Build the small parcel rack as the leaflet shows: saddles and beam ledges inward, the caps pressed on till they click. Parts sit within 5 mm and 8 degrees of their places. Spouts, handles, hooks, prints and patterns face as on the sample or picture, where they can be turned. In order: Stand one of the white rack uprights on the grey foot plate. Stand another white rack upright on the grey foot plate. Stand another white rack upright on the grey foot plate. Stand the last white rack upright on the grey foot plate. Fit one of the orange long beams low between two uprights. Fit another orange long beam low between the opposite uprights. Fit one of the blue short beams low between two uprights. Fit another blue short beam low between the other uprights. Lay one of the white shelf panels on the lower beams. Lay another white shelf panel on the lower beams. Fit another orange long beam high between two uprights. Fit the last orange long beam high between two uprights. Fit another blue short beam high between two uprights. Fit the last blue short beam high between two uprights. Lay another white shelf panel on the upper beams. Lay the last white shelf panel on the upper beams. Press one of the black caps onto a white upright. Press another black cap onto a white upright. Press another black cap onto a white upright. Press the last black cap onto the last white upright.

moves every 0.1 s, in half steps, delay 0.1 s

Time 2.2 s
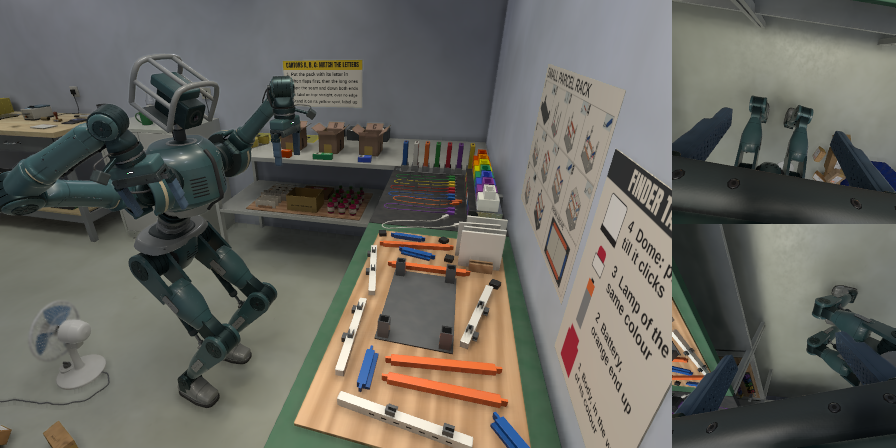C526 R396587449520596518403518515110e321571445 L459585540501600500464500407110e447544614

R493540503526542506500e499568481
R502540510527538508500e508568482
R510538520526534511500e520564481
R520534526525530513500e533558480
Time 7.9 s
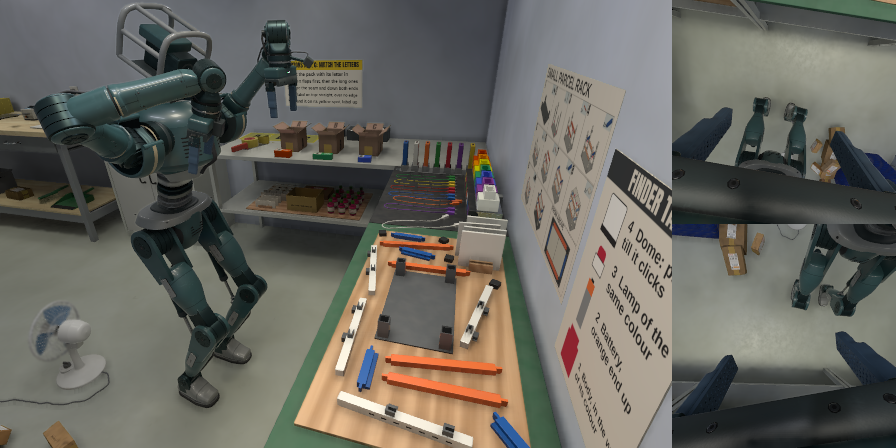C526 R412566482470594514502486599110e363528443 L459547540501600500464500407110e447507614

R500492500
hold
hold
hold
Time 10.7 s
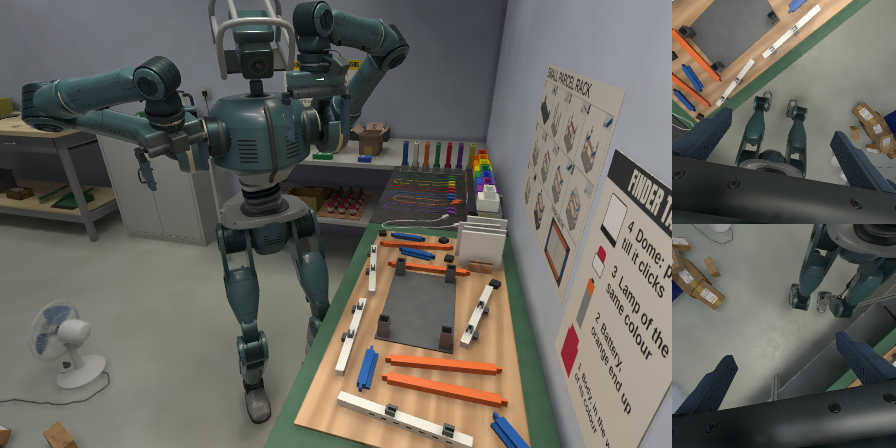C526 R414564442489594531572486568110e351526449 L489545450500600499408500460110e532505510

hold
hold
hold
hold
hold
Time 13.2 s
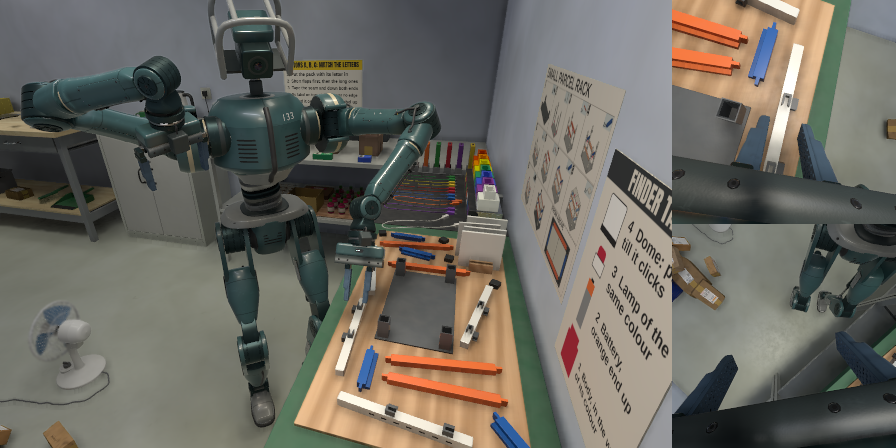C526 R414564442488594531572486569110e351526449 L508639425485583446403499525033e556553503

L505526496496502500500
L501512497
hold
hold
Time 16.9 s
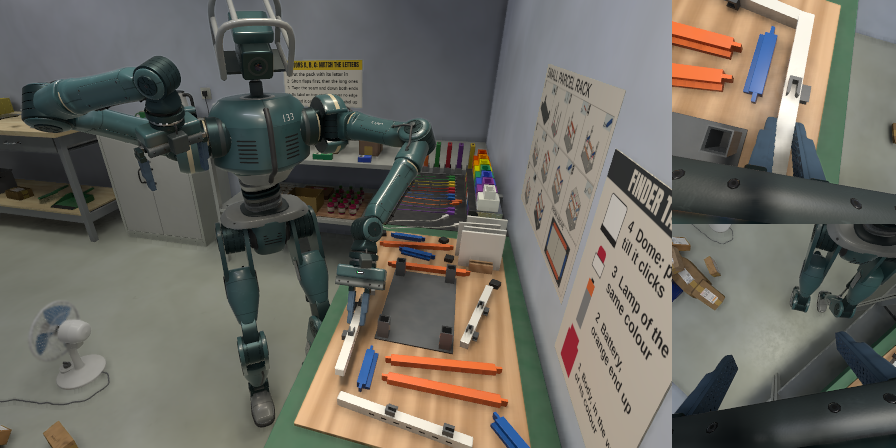C526 R414564442488594531572486569110e351527449 L507645417485582444403500526018e553560499

R492512497501504502460 L503492507503498503500
R482526494503506501460 L510480518509494505500
R469548489503512503460 L516464532515486509500
R456568483504518505460 L520452544521482513500
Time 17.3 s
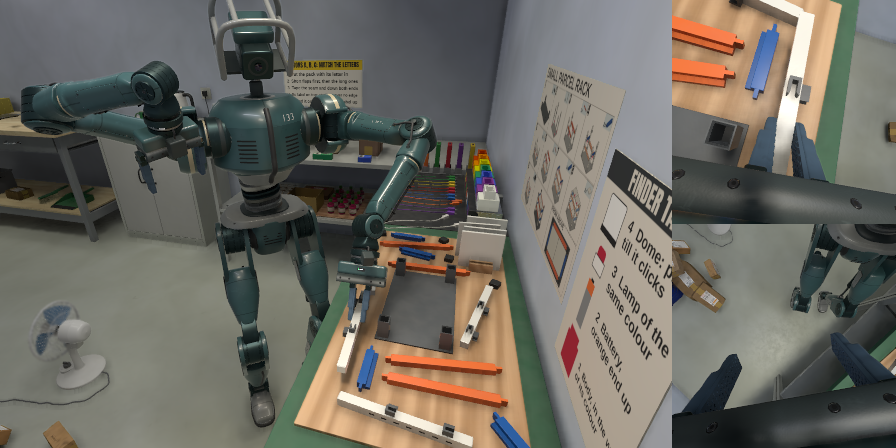C526 R412567442488594532573486567096e350529450 L508643419484583447403497524018e554557500

R448580480507522506460 L523444551526480515500
R447582481507522506460e460542514 L524442553528480514500
R447586481505522507464e464538517 L525444555528478514500
R448584478505522507500 L527450554528478516500
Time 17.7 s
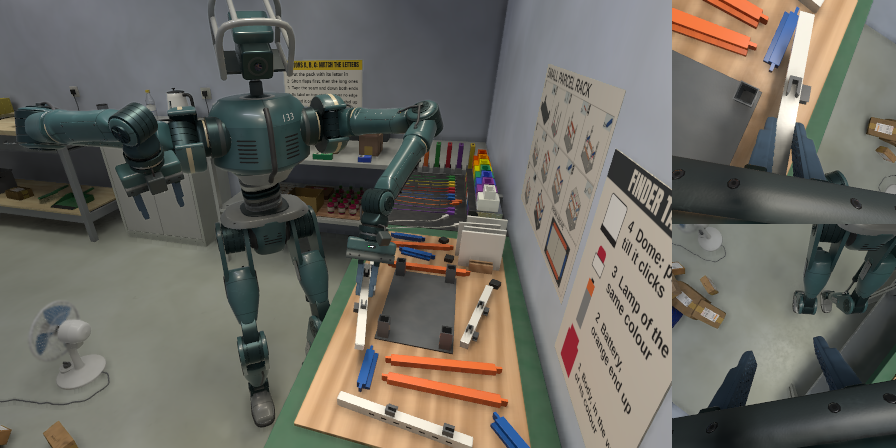C526 R400586437490592539584487552055e340540453 L514630430482591462402483505018e560547510

R448584478507522506500 L530460552528478516500
R448584478507522506500 L531464548526480515500
R446586479505522507500 L533466549526478515500
R446584479505522507500 L533466549528478514500
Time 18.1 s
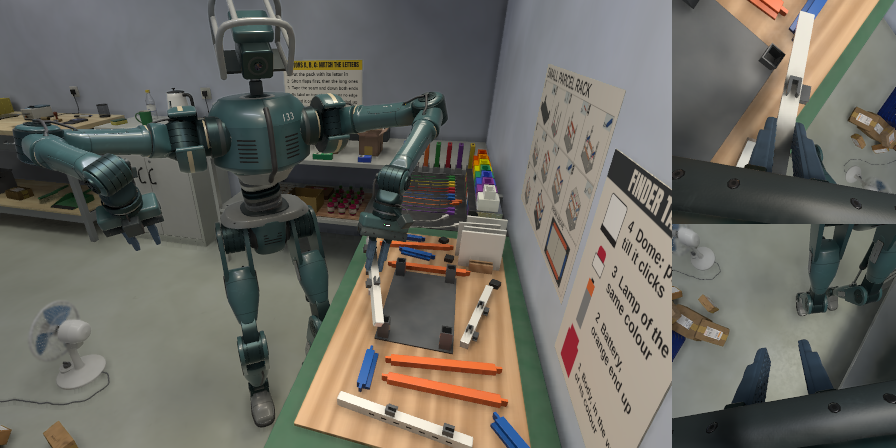C526 R389603433493589545592488538033e335547455 L520622441477594476404474487018e564545517

R450580479504520505500 L533468549528478516500e513492531
R456574482504518505500 L533468547528478516500e510490530
R466556486503514503500 L533466547528478514500
R479534491502510504500 L533468549528480514500
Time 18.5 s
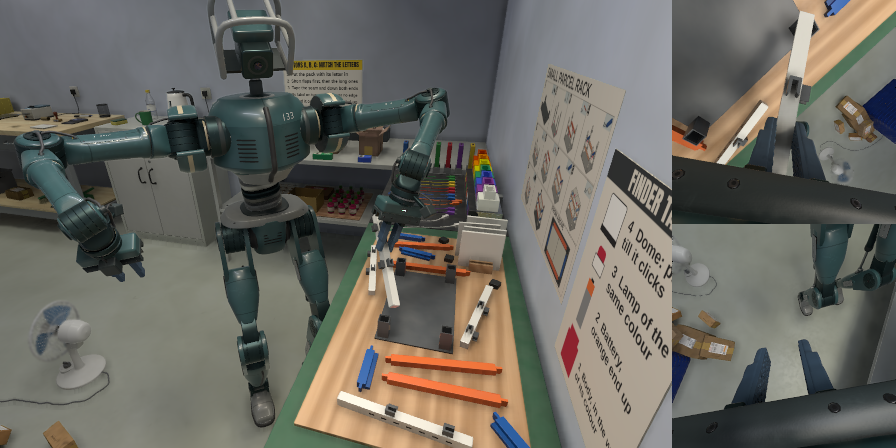C526 R378620429496587550597491523033e333553456 L527615451469595492412468465018e567543525

R491514495 L533466547526480515500
L530470546528478514500
R500500500 L525476539528478514500
L519482535528480514500
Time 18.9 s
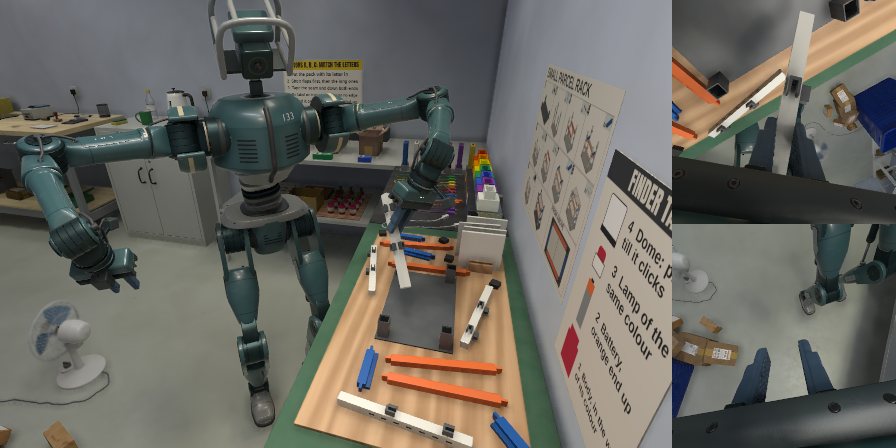C526 R375625428497586550598493518033e333554456 L535608463457590507425469442018e570543533

L516486532528478514500
L512490530528478516500
L510492528526480515500e502502504
L511492526528480514500
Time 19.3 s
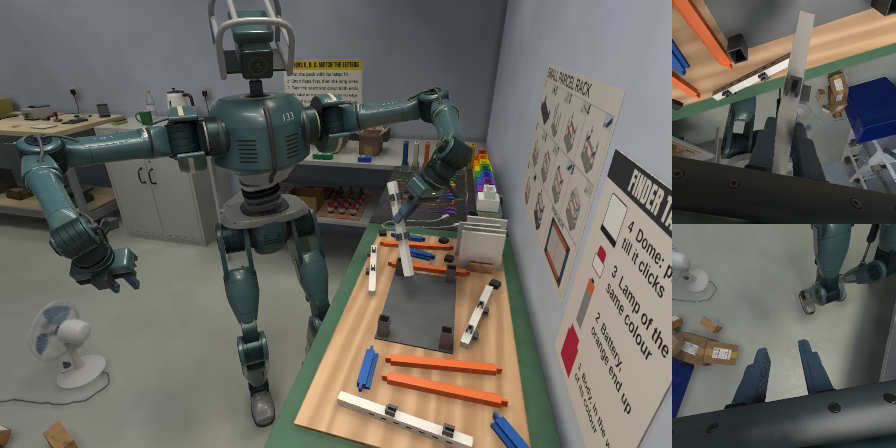C526 R375625428497586550598493519033e333554456 L538605470445581517439475425018e570545534

L511488526528478514500
L511490526528478514500
L512490528526478515500
L511490526526480515500
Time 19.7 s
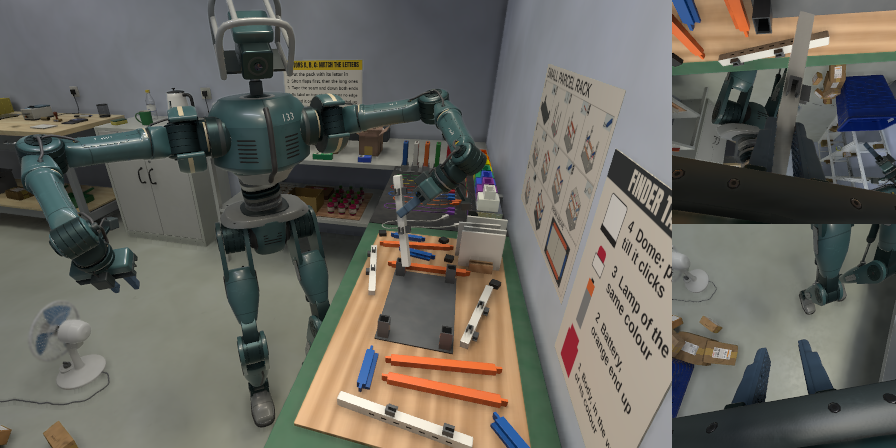C526 R375625428497586550598493519033e333554456 L540603475434572523453485413018e571546536

L509492522525482513500
L508498520522484512500
L506506515515488509500
L503512507508494503500
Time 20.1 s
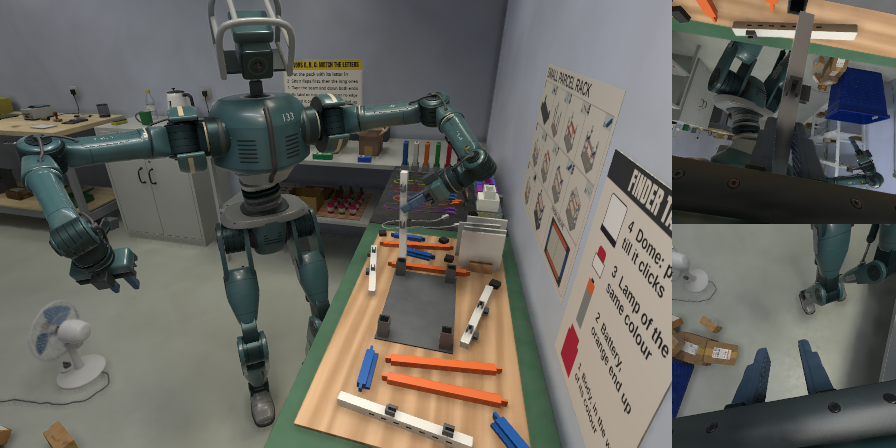C526 R375625428497586550598493519033e333554456 L543602480423559525469499405018e572549538

L501514502
L500510500
L500504500
hold
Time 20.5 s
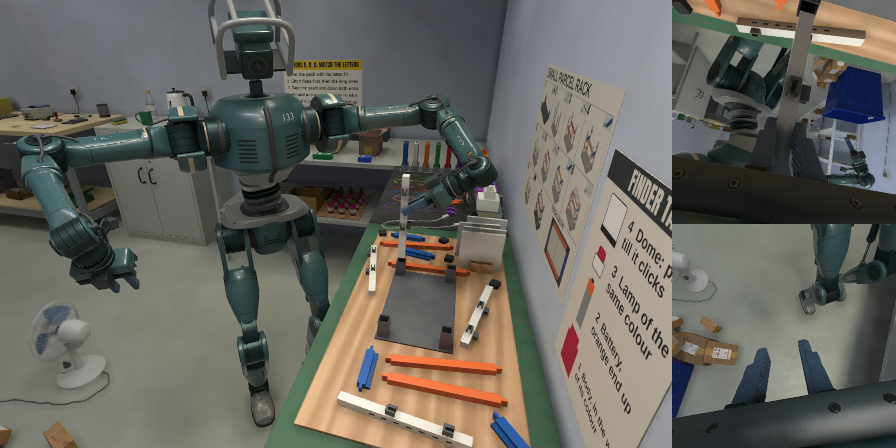C526 R375625428497586550598493519033e333554456 L543604481422558525470501405018e572550538

hold
L500502500
L500506500501498502500
L502510499e500500494
L502514499e499498492
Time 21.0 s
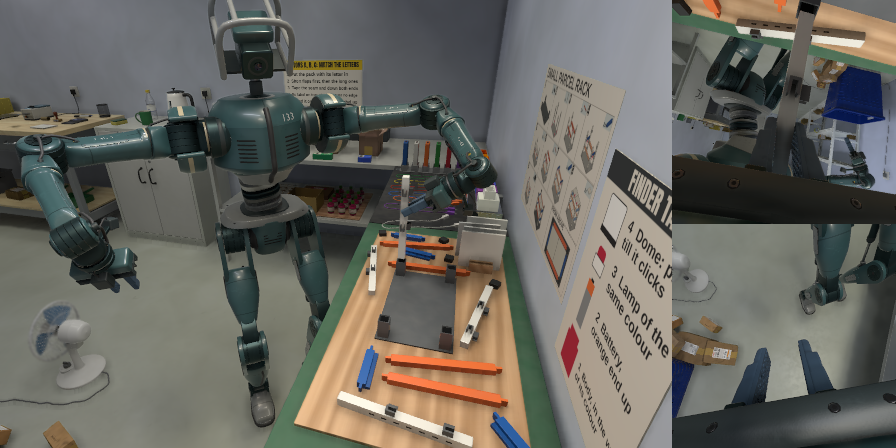C526 R375625428497586550598493519033e333554456 L543605481422558525471501404018e572550538

L499514498
L498516501
L500520500
L500526500
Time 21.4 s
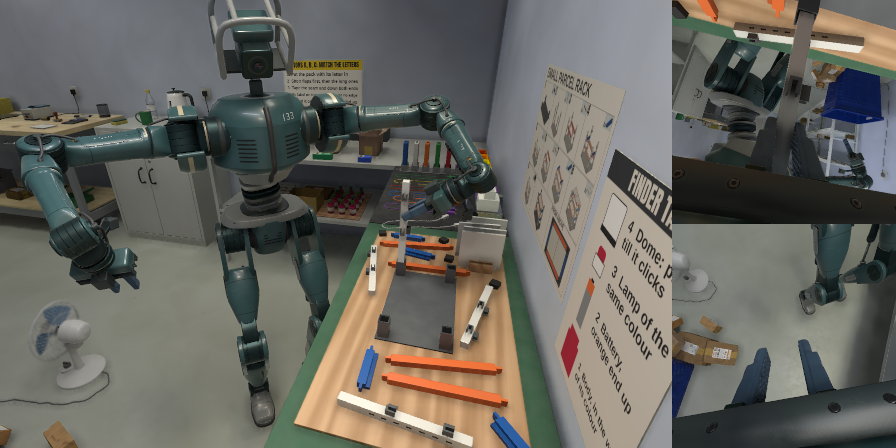C526 R375625428497586550598493519033e333554456 L543609481422557524471501404018e572551537

L500532500e501522497
L500534500e501526497
L500528500
L500522500
